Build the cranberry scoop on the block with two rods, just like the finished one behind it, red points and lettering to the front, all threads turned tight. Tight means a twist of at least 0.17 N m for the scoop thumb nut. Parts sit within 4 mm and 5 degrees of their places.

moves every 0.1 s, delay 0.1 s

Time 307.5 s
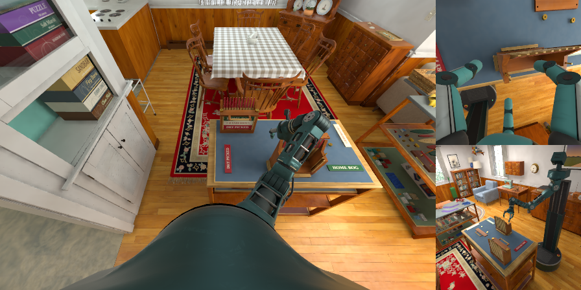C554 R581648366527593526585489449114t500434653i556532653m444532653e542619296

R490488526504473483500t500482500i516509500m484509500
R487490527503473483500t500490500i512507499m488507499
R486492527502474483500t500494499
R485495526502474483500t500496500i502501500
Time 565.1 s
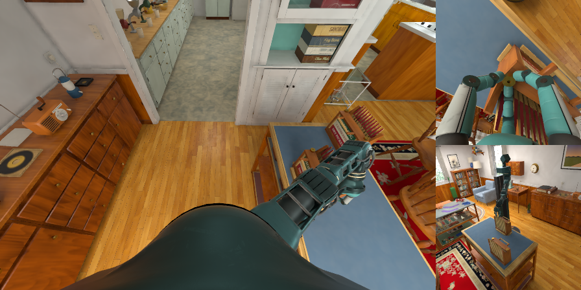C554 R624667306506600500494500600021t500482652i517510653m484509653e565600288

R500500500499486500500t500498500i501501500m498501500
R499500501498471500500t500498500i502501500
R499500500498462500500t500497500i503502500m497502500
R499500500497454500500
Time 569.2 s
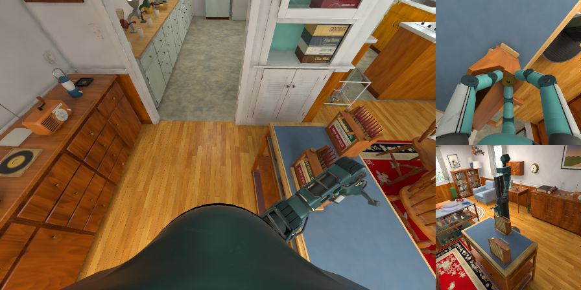C554 R624667306506600500401506489023t500481653i518510653m483510653e548630272

R499501500501514501500t500500499i495497500m501500499
R499501500502529501500t500504498i497498498m505497497
R499501500502539500500t500508496i493496496m509495495
R500500501502546500500t500511495i490494494m512493494
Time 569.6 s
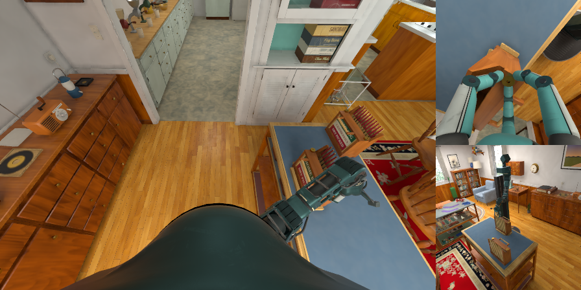C554 R624667306506600500401505515021t500482653i516509653m484509653e550627276

R500500501503551500500m513492494
R500500501503553500500
R500499502503553500500t500509497m513492494
R500499502502549500500
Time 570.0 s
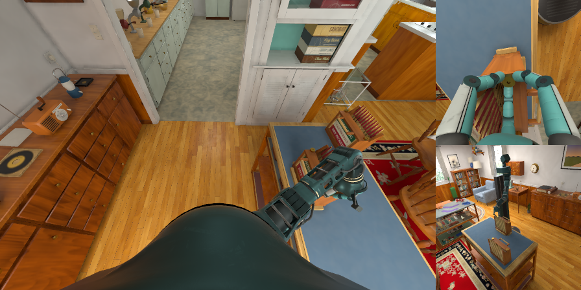C554 R624667306506600501438503578019t500484652i515509652m484509653e557616284

R501499501502543500500t500507497i493496496m509494495
R501500501502534500500t500502499i498499499m503498499
R501499501502523500500t500500499i501500500m499500500
R501499501501504500500t500499500m499501500
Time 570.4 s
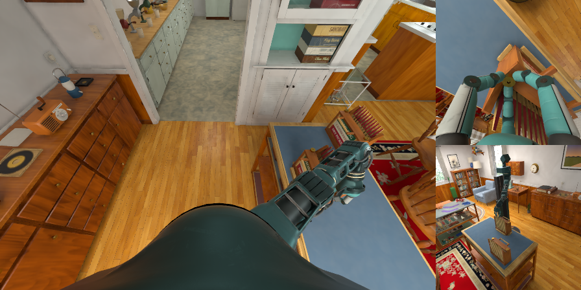C554 R624667306507600500491501600020t500483653i516509652m484509653e565600288

R501500501499486501500t500498500i501501500m498501500
R500500501498471501500t500498500i501501500m498501500
R500500501498462500500t500497499i503501499m497502499
R499501500498454500500
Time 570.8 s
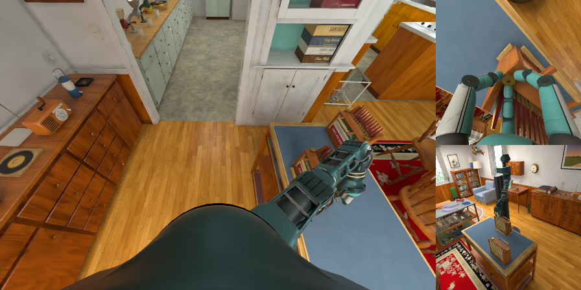C554 R624667306506600500466502594025t500480653i518511652m482511653e559612285

R499500500497449500500t500498500i501501500m498501500
R499500499497447500500
R500500499497448500500
R500500499497452499500t500499500
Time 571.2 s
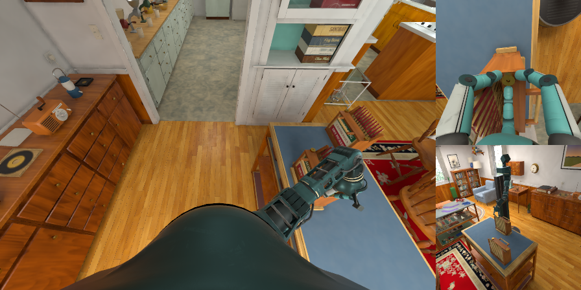C554 R624667307505600500411505544030t500478652i520511652m479512653e551625278

R500500499497457499500t500502500i499499500m503498499
R500500499498466500500t500505500i497498500m505497499
R500500499499478500500
R500500500500496500500t500505500i496498500m504498500
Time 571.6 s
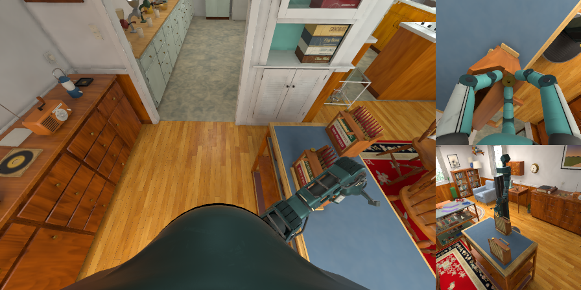C554 R624667307506600500401506488024t500480652i518511652m482510652e548630272

R500500500501514500500t500499500i496498500m499500500
R499500500502529500500t500499500i499499500
R499501500502538500500t500504498i497498498m505497498
R500500501502546500500t500508497i493496496m510494496
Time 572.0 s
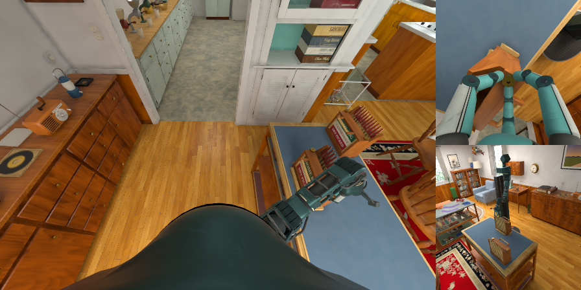C554 R624667306506600500401506514023t500481653i516509653m482510653e549627276

R501500501503551500500t500510496i490494495m512493495
R501500501503553500500i492495496m510494495
R501499500503553500500i490494495m510494495
R501499500503549500500
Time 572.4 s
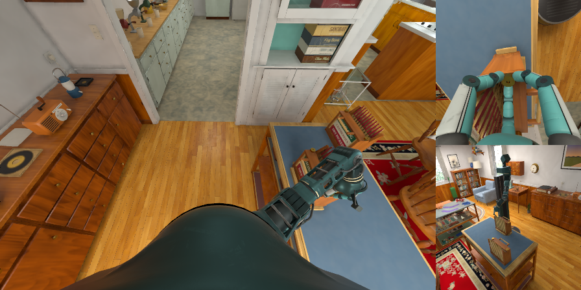C554 R624667306506600500438503578019t500482652i515509652m484509652e557615284

R501499500502543500500i491494495
R501499500502533500500
R501499500502524500500
R501499500501514500500
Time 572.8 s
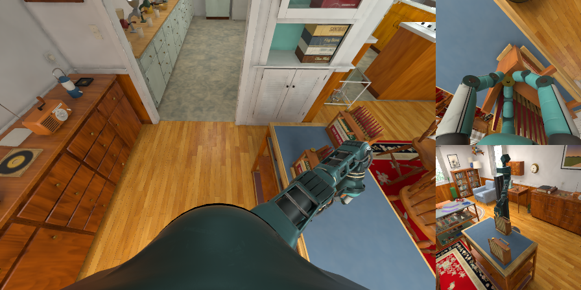C554 R624667306506600500490501600019t500482652i515509652m484509652e565599288

hold
hold
hold
hold
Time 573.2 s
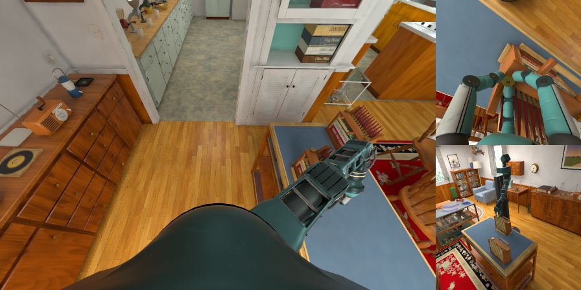C554 R624667306506600499499501600019t500483652i515509652m484509652e567596289

hold
hold
hold
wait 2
R501499500500491500500t500505498i495497498m507496497
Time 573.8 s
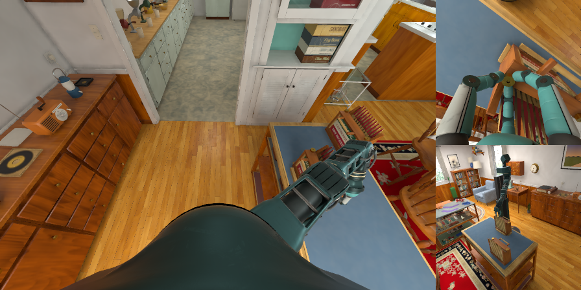C554 R624667306506600499499501600019t500483652i515509652m484509652e567596289

R500499500500481500500t500501500i499499500m501499500
R500499500499470500500t500499500i501500500m499500500
R500500500498462500500t500499500i501501500m499501500
R500501500497454500500t500498499i501501499m498501499
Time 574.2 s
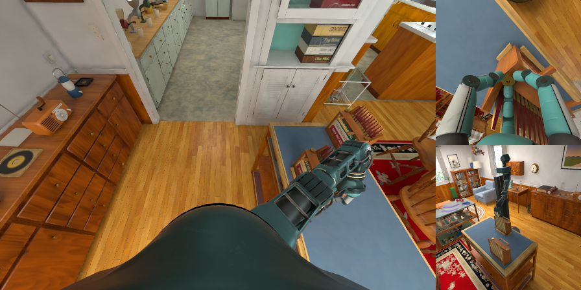C554 R624667307506600500466502594022t500481653i517510652m483510653e559612285

R499501500497449500500t500498499i502501499m497502499
R499500500497447499500t500498500m497501500
R500500499497447499500t500499500i501500500
R500500499497452500500t500498500
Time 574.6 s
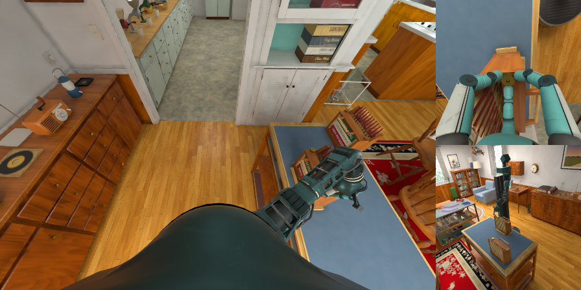C554 R624667307506600500411505545027t500478652i519511651m481511652e550626277

R500500499497458500500t500502500i500500501m502499500
R500500499498466499500t500504500i497499501m504498500
R500500500499477500500
R500500500500496500500t500505500i496498500m504498500
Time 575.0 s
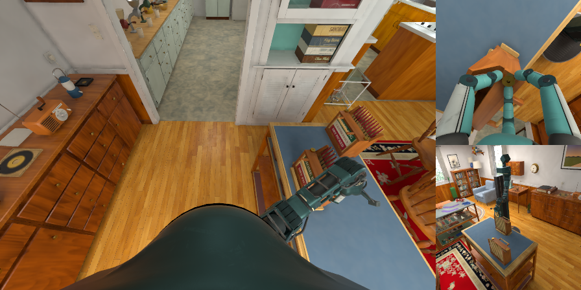C554 R624667307506600500401506488024t500480652i518510653m483510652e548630272

R500500500501514500500t500499500i495497500m501500500
R499500500502529500500t500502499i496498498m504498498
R499500500502539500500t500506497i493496496m508496496
R500500501502546500500
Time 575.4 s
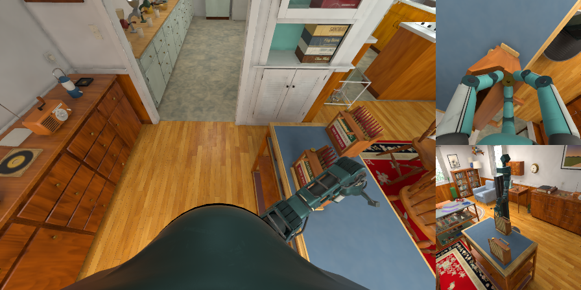C554 R624667306506600500401506515021t500481653i516509653m484509652e549627276

R500500502503551500500t500507497i492495496m509495496
R500500501503553500500t500508497i492495496m509494496
R500500501503553500500t500509496i491494495m510494495
R500499501503549500500m510494495
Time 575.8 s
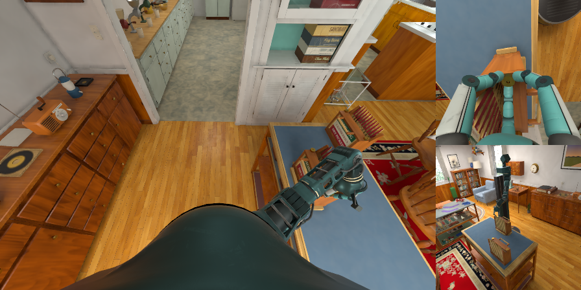C554 R624667306506600500438504578019t500482652i515509652m484509652e557615284

R500499501502543500500
R501499501502533501500m510493495
R501499501502524501500
R500499500501514500500
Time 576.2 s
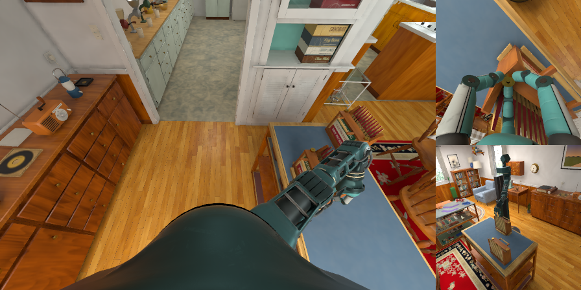C554 R624667306506600500490501600019t500482652i515509652m484509652e565599288

hold
Rt500507497i493495497m508494495
Rt500505498i495496498m507495496
Rt500504498i496497498m505496497
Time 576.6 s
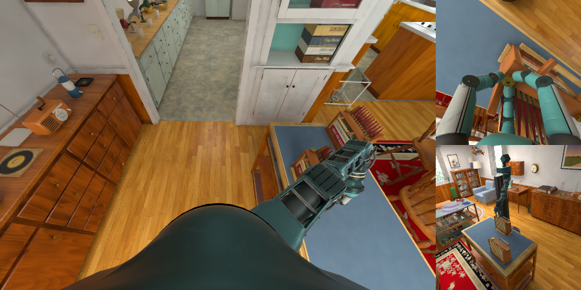C554 R624667306506600499499501600019t500482652i515509652m484509652e566597288

Rt500502499i498499499m502498499
Rt500499500i500500499m499500500
Rt500499500i501500500
Rt500498500i501501500m498501500
Rt500498500i502501500m498501500
Rt500498500m498501500
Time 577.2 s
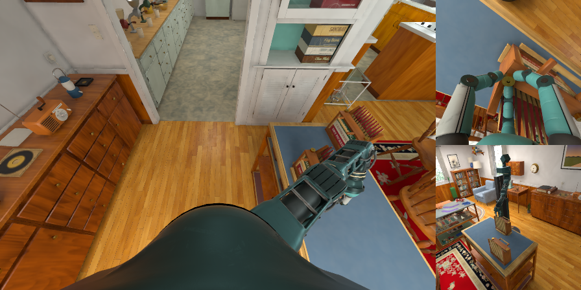C554 R624667306506600500499500600025t500479652i518510652m482511653e566597288

hold
R500500500500498500500t500499500i501501500m499501500
R500500500500488500500t500499500
R500500500499477500500t500499500i501501500
R499501500498467500500
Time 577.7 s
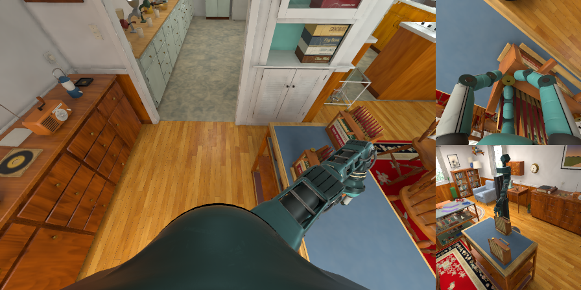C554 R624667306506600500486500599028t500478652i519511652m480511653e563605287

R500500500497458500500
R499500499497454500500
R499500499497456500500
R500500499498467499500t500505500i496498500m505497500
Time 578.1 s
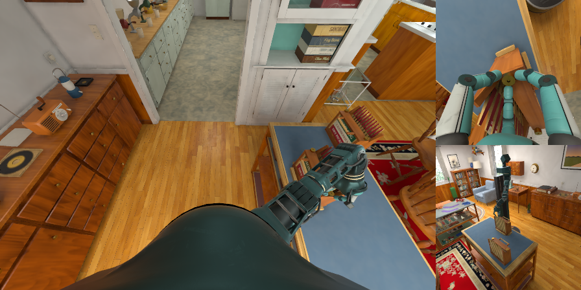C554 R624667306506600500432504573029t500477652i519511652m480511653e554620281

R501500500499484499500
Rt500505500m505497500
Rt500505500i496498500m501500499
Rt500507497i491495496m510494495
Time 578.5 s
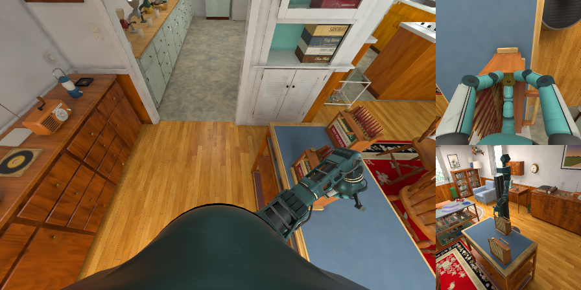C554 R624667306506600500417505556021t500482653i517510653m484509653e552622280

Rt500515492i480489488m520488487
Rt500522486i471484479m529483479
Rm528484480
R499499500500503500500t500520488m527485481
R499499500500509500500i473484481
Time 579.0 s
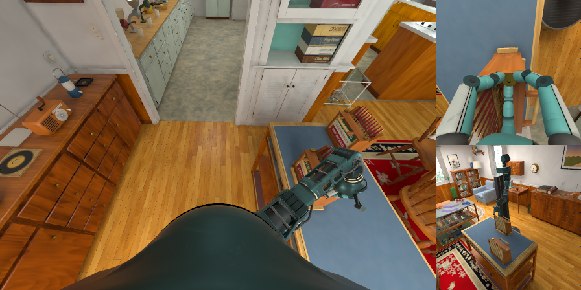C554 R624667306506600500418505557017t500484651i516509652m486508651e552622280

R499500500501516500500
R499500500502524500500
R499500500502530500500
R499500500502533500500
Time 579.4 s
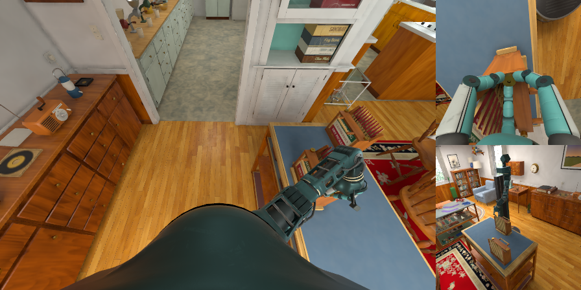C554 R624668306506600500437504578017t500484651i516509652m486508651e556616283

R499500500502534500500
R499500500502533500500
R500499501501528500500
R500499501501522500500
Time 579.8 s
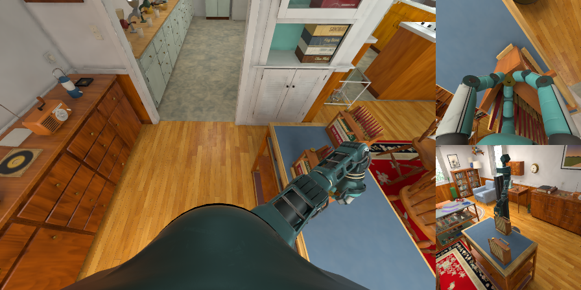C554 R624668306506600500481501598017t500484651i516509652m486508652e564603287

R500499501501514500500
R500499501501507500500
hold
Rm527486482
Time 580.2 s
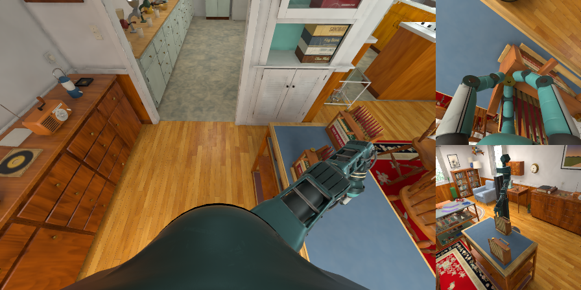C554 R624668306506600500499500600017t500484651i516509652m486508652e567595289

hold
Rt500511495i484491491m516492492
Rt500501499i498499499m502499499
Rt500499500i501500500m499500500
Rt500499500i501501500m499501500
Rt500499500i501501500m499501500
Rt500498499i501501499m498501499
hold
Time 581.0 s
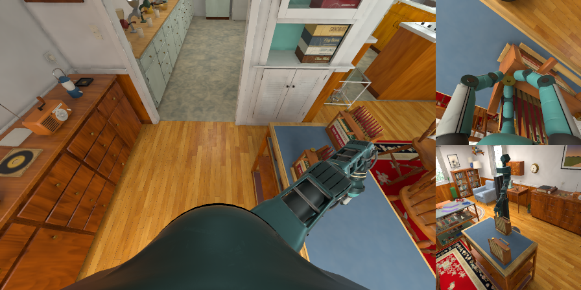C554 R624667307506600500499500600024t500480651i518511652m483510652e567595289

hold
R499500500500495500500
R499500499499484500500
R499500499498475500500
R500500500498467500500t500499501i501500501m499501501
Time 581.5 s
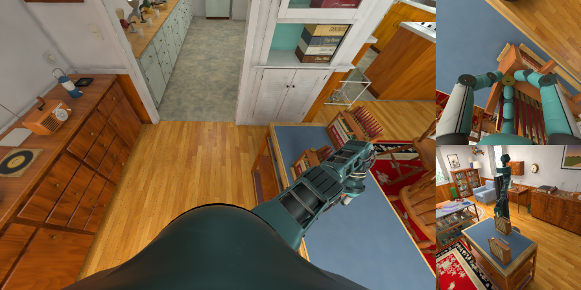C554 R624667306506600500483501599025t500479651i519511651m482510651e562606287

R500500500498457500500t500498501m498501501
R499500500497454500500t500498501
R499500499497458499500m500500501
R500500499498471499500t500503501i496498500m504498500
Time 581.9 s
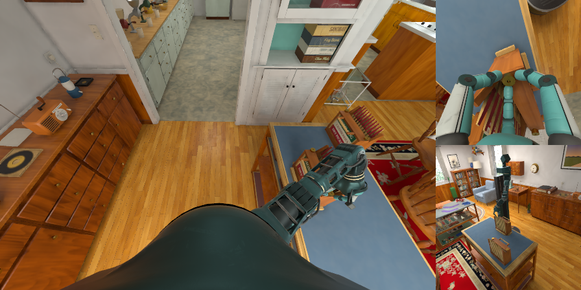C554 R624667307505600500429504571028t500478652i520511652m481511652e554620281

R500500499499487499500
R500500500500497500500t500504500i496498500m505497499
Rt500505500i496498500m501500500
Rt500505500i501500500
